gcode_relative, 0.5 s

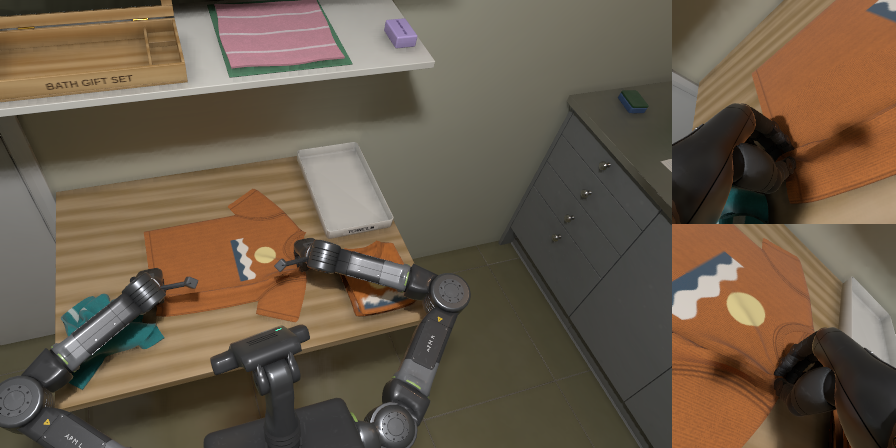R 616 -182 15, 1 0 -100, 100 1 1, 0, tips 16 46 121, 21 59 125, 4 57 124, -12 55 122, -28 58 109. L 615 199 15, 0 -1 -100, -100 -1 0, 0, tips 17 -43 122, 22 -57 125, 4 -57 124, -12 -52 122, -28 -54 109. Base. Camera -181 93 1244, 58 -26 -77, -30 -95 9

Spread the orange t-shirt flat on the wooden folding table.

T1 G91 G1 X4.6 Y-1.6 Z21.9 A-0.1 B0.5 C0.0 S0.0
T1 M100 (index) -0.4 -1.0 -0.5
T1 M100 (middle) -0.6 -1.2 0.1
T1 M100 (little) -0.1 -1.0 0.0
T2 G91 G1 X4.4 Y-0.9 Z22.0 A0.1 B0.1 C-0.5 S0.0
